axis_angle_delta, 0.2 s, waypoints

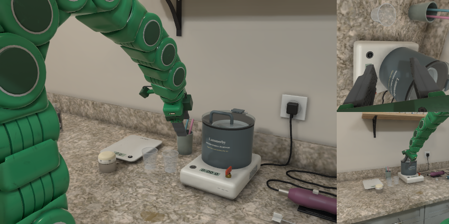R 106 -557 209, 8 -55 -83, 31 -78 54, 55. Camera -352 209 521, 53 -80 -29, -83 -55 -1

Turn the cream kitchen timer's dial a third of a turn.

position: 5.0 0.8 -0.9; rotation: 0.38 0.29 0.88 12.5; gripper: 5.9
